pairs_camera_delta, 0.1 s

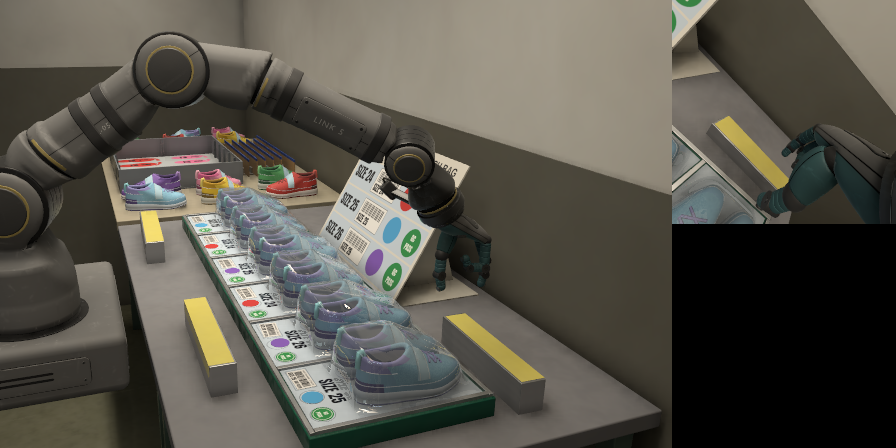R 182 83 971, -5 96 28, 94 -5 33, 36, tips 12 6 104, 13 72 105, 5 37 63. Base. Camera 505, 1 -95 -30

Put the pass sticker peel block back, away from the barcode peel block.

position x=-40 y=-3 z=-22 rotation rx=-0.3 ry=-0.5 rz=+1.5 grip=-1 thumb thumb_x=+0 thumb_y=+0 thumb_z=+0 index index_x=+0 index_y=+0 index_z=+0 middle middle_x=+0 middle_y=+0 middle_z=-1 | base forward=+0 left=+0 turn_left=+0.0
